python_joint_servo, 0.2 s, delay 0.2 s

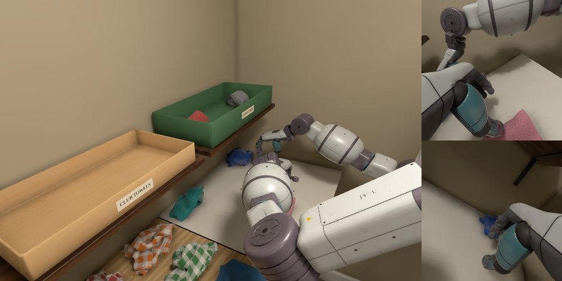R joints 22 15 2 96 16 -63 -1, 739 -325 879, 20 1 -98, 98 0 20, 40, tips 22 28 153, 30 88 154, 5 89 154. L joints 56 27 -77 92 79 -34 -31, 577 -164 863, 6 -30 -95, -16 94 -31, 67, tips 22 -15 153, 30 -102 155, 5 -102 155. Torso joints 569. Base. Camera 200 773 1518, 57 -71 -41, -79 -61 -5
right.servo_j([0.377, 0.255, 0.040, 1.676, 0.271, -1.097, -0.015])
right.gripper.move(0.040)
right.move_thumb(0.022, 0.028, 0.153)
right.move_index(0.030, 0.088, 0.154)
right.move_middle(0.005, 0.089, 0.154)
left.servo_j([0.979, 0.463, -1.349, 1.614, 1.375, -0.586, -0.541])
left.gripper.move(0.067)
left.move_thumb(0.022, -0.015, 0.153)
left.move_index(0.030, -0.102, 0.155)
left.move_middle(0.005, -0.102, 0.155)
torso.move(0.569)
base.move(0.000, 0.000, 0.000)

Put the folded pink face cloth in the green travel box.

right.servo_j([0.378, 0.254, 0.040, 1.678, 0.270, -1.097, -0.014])
left.servo_j([0.977, 0.563, -1.339, 1.684, 1.396, -0.628, -0.553])
left.gripper.move(0.054)
left.move_thumb(0.022, -0.021, 0.154)
left.move_index(0.030, -0.094, 0.155)
left.move_middle(0.005, -0.095, 0.155)
